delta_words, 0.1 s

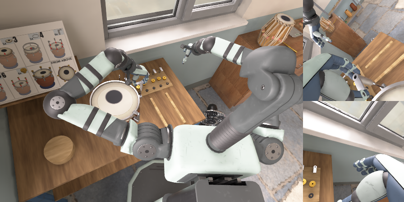R 281 692 769, -23 97 5, 22 0 97, 81, tips 13 -10 103, 17 89 104, 3 90 105, -11 90 102. L 31 675 539, 1 100 -3, -87 0 -49, 31, tips 12 -16 105, 20 -60 106, 5 -60 105, -8 -36 47. Base. Camera 1012, 11 83 54, 99 -13 0

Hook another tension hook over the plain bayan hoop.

R right 0t500500500i500500500 L right 1 down 2 away 1 close 15t501487498i499506499m500506498r500500500 B500500500
